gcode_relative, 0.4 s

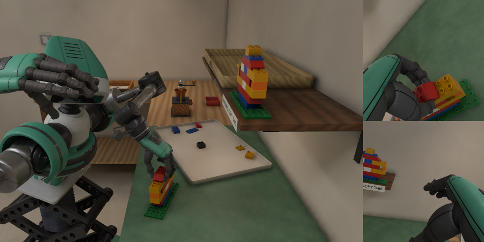R 402 -440 464, 58 42 -70, 80 -12 59, 96, tips 15 -12 123, 21 106 124, 4 106 125, -13 107 122, -28 104 102. L 475 -139 116, 2 -1 -100, -100 8 -2, 25, tips 15 -26 124, 23 -66 125, 6 -66 125, -10 -42 56, -22 -42 51. Base. Camera 683 -865 621, -17 91 -39, 98 19 1

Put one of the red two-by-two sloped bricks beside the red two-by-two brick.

T2 G91 G1 X0.2 Y-0.2 Z9.6 A0.0 B0.0 C0.0 S27.5
T2 M100 (thumb) -3.0 31.1 10.9
T2 M100 (index) 2.0 -17.2 5.3
T2 M100 (middle) 0.9 -16.6 6.3
